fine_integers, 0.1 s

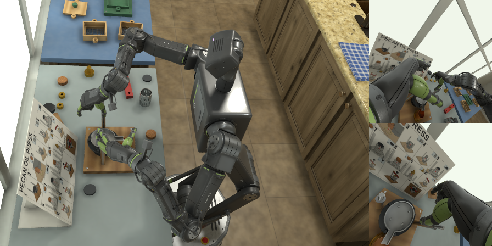R 518 -33 215, -2 -8 -100, 100 -2 -2, 54, tips 15 0 125, 15 94 125, 6 44 75, -10 40 66, -22 39 60. L 421 171 369, 3 -98 -21, -100 -3 2, 96, tips 15 12 123, 21 -106 124, 4 -106 125, -13 -107 122, -28 -104 102. Base. Camera 441 1003 1447, -18 -62 -77, -98 11 15
51788,-3335,21453,22107,21652,-1078,5419,1526,-26,12455,1510,9432,12538,600,4354,7462,-998,4014,6643,-2161,3905,5976,42133,17101,36878,13932,-13335,11083,9600,1506,1197,12309,2111,-10567,12423,395,-10621,12529,-1255,-10690,12154,-2815,-10441,10220,0,0,0

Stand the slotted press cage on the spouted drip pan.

51488,-3600,24468,20084,22884,-776,5618,1524,-147,12424,1516,9555,12513,599,4378,7421,-1004,4019,6662,-2132,3905,5957,42109,17097,37024,13939,-13340,11080,9600,1503,1195,12310,2112,-10563,12425,395,-10616,12531,-1257,-10692,12153,-2816,-10438,10222,-18,-12,3
